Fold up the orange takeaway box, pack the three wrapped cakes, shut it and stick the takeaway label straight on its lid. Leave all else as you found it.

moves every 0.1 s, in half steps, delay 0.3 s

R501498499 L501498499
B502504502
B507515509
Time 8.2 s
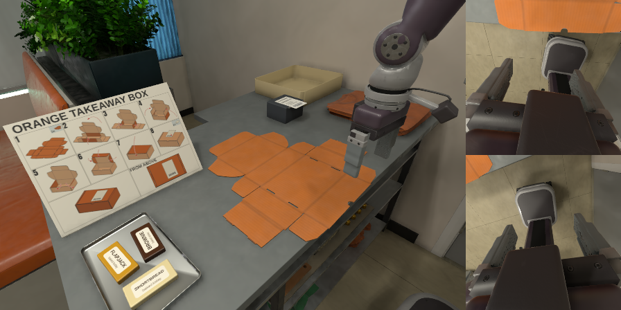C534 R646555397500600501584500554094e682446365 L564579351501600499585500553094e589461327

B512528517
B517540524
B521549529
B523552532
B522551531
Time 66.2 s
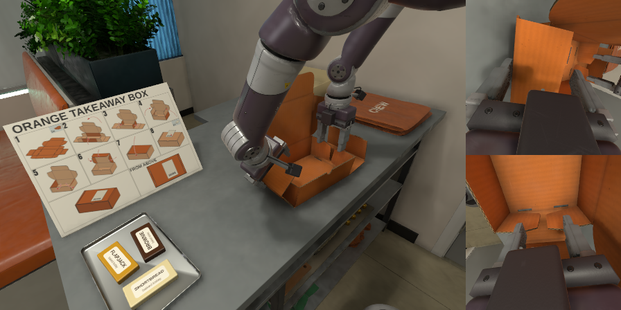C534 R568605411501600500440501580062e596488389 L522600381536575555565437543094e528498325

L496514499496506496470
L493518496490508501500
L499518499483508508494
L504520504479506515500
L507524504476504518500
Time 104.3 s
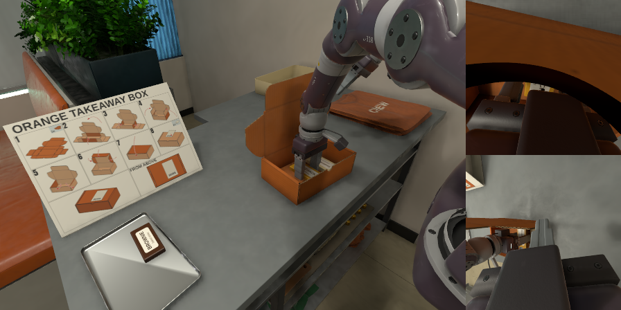C534 R579575443441580512565539565000e621477390 L549622399500600499584500554055e550512353

hold
L500470497
L500438497
L500410497
L496398493
L476408476
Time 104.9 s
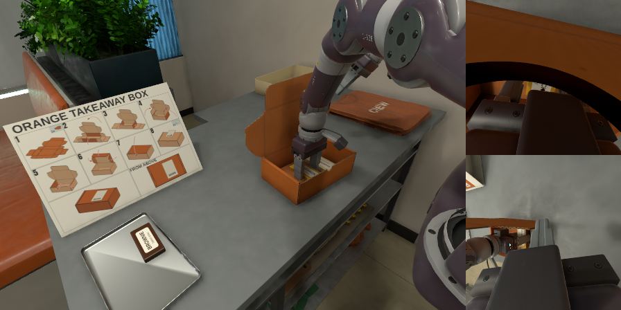C534 R579575443441580512565539565000e621477390 L548620399500600499584500554055e549510353

L451430456
L430460437
L420482427500498500507
L416494423
L416496423
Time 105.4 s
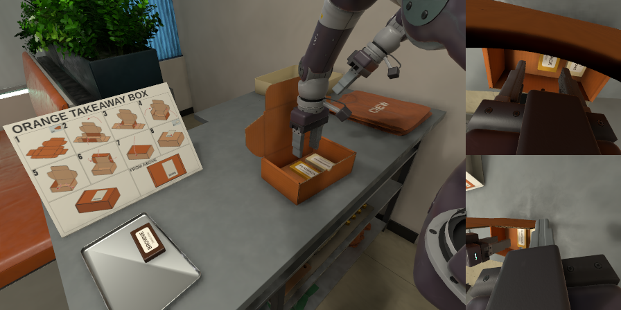C534 R579575443441580512565539565000e621477390 L544598395500600500584500554055e546489347

L414494422496498501500
L413494423
L407496431499498501500
L401498443
L396498462499498501500
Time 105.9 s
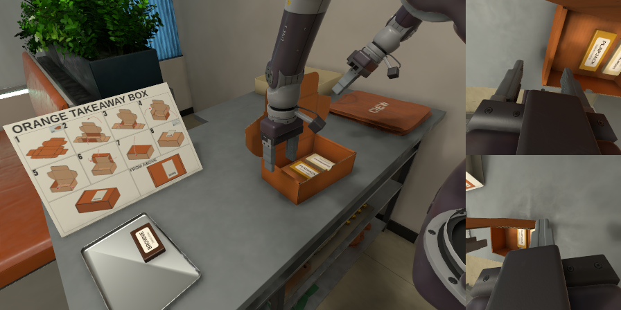C534 R579575443441580512565539565000e621477390 L522595376501600500583499555062e532479338

L391502481
L391510481
L393518468499498501500
L397524458
L397526453500498503500
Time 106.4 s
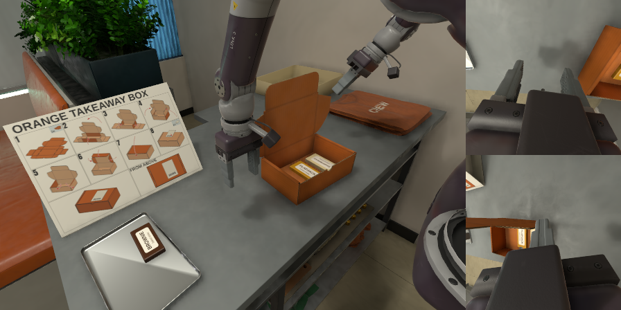C534 R579575443441580512565539565000e621477390 L496595365501600500583499557062e516479331

L399526451
L401528451500498503500
L401528451
L401526451500498503500
L401526451
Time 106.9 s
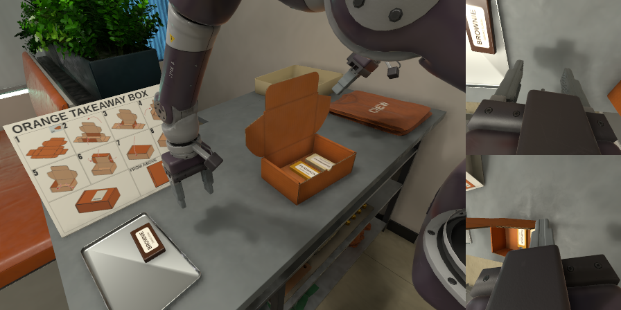C534 R579575443441580512565539565000e621477390 L468601355501600499582499558062e499489324

L408524455500498503500
L444516471
L479506487
hold
hold
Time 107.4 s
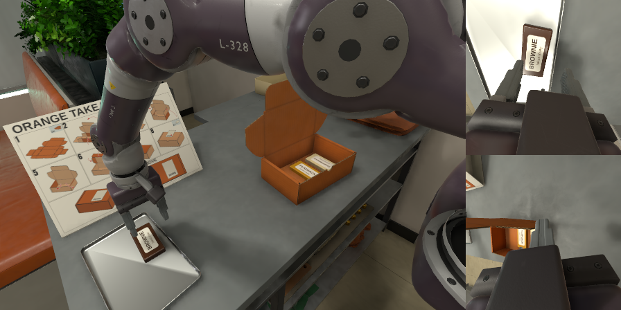C534 R578575443441580512565538565000e621477390 L442608344501600500581499559062e486504316

hold
hold
hold
L501500501
hold
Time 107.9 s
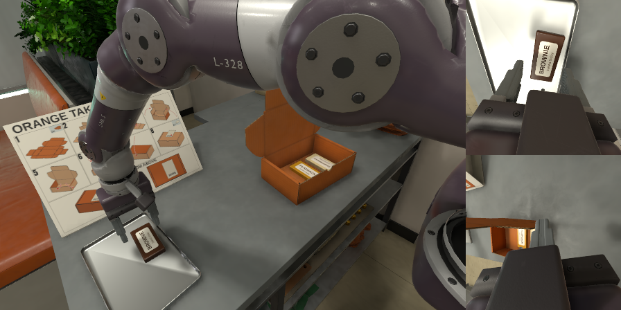C534 R579575443441580512565539565000e621477390 L440609342500600500581500559062e485506315

L503498500
hold
hold
L501532499
L501562499
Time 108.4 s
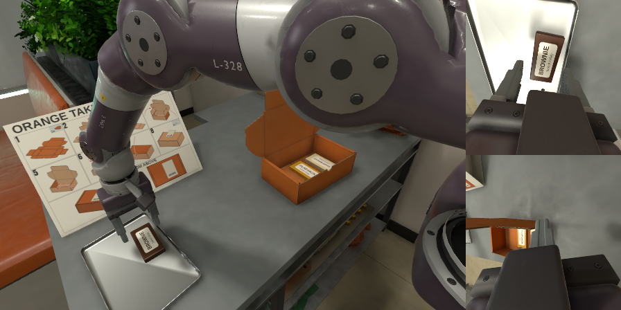C534 R578575443441580512565538565000e621477390 L440609343500600500581500559062e485506315

L500560497
L500540497
L501520499
L503508500500500500483
L503500500
